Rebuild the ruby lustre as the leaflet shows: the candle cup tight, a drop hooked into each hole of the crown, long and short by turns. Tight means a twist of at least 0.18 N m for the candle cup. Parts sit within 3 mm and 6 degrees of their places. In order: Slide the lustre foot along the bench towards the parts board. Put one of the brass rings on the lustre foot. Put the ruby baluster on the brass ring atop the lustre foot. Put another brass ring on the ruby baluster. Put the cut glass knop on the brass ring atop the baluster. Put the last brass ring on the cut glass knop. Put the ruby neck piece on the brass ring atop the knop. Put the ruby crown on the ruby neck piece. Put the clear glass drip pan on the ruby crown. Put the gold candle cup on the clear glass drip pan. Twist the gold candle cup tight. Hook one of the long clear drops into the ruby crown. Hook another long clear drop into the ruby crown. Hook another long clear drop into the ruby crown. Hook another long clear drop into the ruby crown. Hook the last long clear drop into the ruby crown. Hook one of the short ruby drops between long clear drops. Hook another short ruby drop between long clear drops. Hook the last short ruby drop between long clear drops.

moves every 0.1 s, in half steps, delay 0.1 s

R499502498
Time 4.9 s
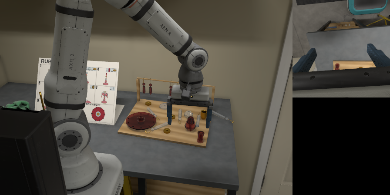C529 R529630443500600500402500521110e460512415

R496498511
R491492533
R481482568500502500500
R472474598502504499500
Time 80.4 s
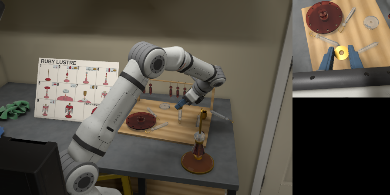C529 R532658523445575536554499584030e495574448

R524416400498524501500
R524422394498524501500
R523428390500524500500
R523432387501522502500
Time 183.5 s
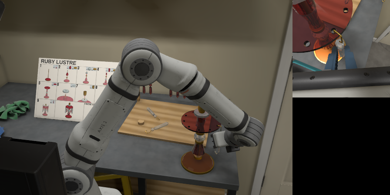C529 R559660458485570570598499522014e493563410

R499500498
R499500498
hold
R499502496
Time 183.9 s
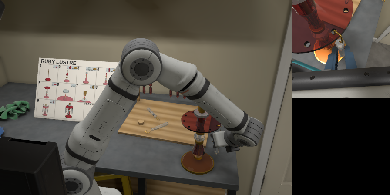C529 R559660458485570570598499522014e493563410

hold
hold
R500502497500500500514
R500502497500500500509
hold
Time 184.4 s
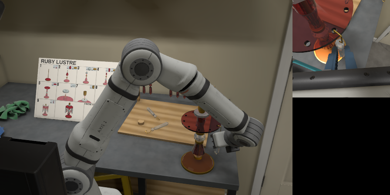C529 R559660458485570570598499522014e493563410

hold
hold
hold
R502496493
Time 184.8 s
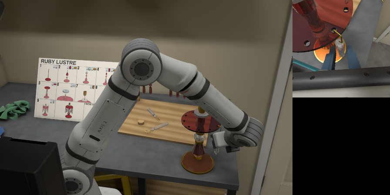C529 R559660458485570570598499522023e493563410

R503482479
R506464464497500500500
R511444454496496498500
R514426454493490498500
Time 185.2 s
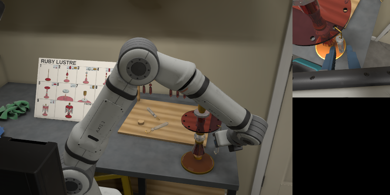C529 R560655453485571569598499522023e491562409

R520410455487482497500
R521398459482476494477
R519394466478472492500
R511400478477464491500
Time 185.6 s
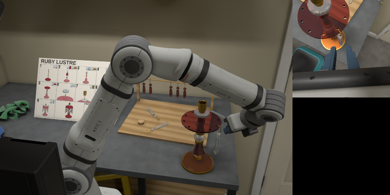C529 R565633444478579557593499537011e487560408

R497418500477454488500
R484442521476446486500
R470470543479442484500
R462490555480440483500
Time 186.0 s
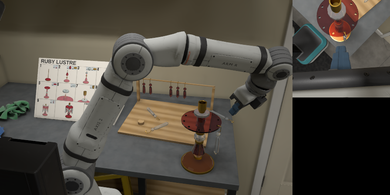C529 R563619447470590533573499568000e487560414

R460498559485442482500
R461498563486442480500
R463500562488442479500
R464500563491442476500
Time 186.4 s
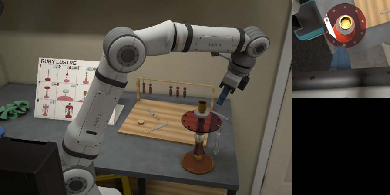C529 R555619461474596511539500592000e480557421

R464500563494442477500
R465498565496442477500
R467498566499442477500
R468498568502442475500
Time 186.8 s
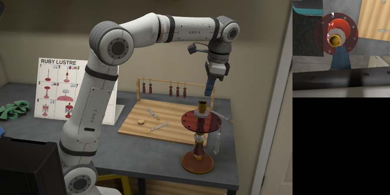C529 R548618475489599500498500600000e471555425

R466498569505442475500
R466500569506442476500
R465508571509442477500
R465516571511442478500
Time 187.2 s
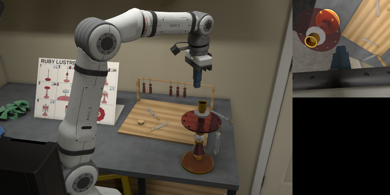C529 R541619490506600503457500590000e463552426

R465524571513444479500
R465534571516444482500
R464544569519444482500
R464554569520446483500
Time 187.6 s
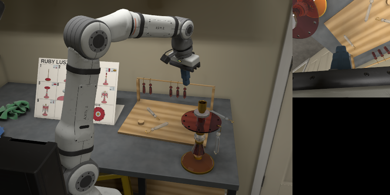C529 R533625505516597518425500566000e457551425

R464562566520448486500
R464570563521450491500
R464578561522452492500
R463582559522454492500
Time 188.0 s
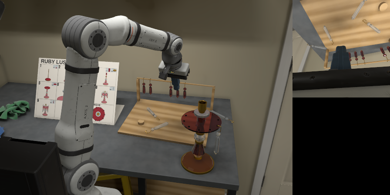C529 R526639519514592537406500534000e458552428

R463584559522454495500
R463584556522454498500
R463584556523454499500
R461584556524452501500
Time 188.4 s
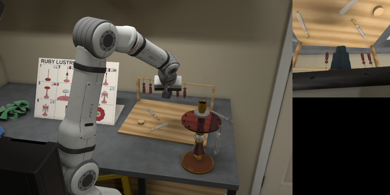C529 R518656531501585553400501502000e464555436

R461584556524452504500
R461584553522454505500
R461578550521458506500
R466568544518462506500
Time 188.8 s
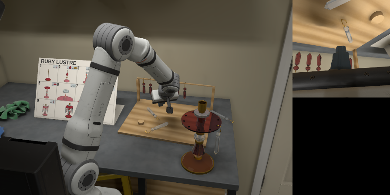C529 R510671541483577561404500473000e473561446

R477550532515472506500
R484532518511482504500
hold
R497504500501498502500
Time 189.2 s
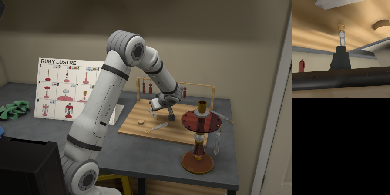C529 R505680548469571564410501456000e481570456

hold
hold
R495506512
R490512526
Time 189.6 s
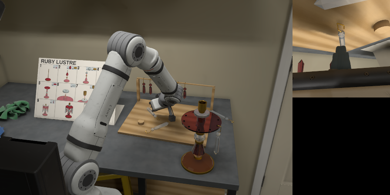C529 R506680548469571563410500456000e481570456

R485518536
R487520534
R491522523502502499500
R493524511
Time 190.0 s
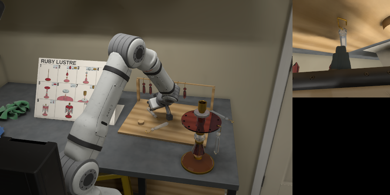C529 R503684556469571564410500456000e481574462

R487516497
R480508488
R474508485
R474508485
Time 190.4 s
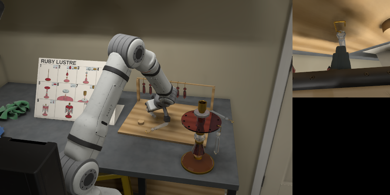C529 R500685555470570564410501457000e480574463

R476508486
R479506487
R487498490
R497490490
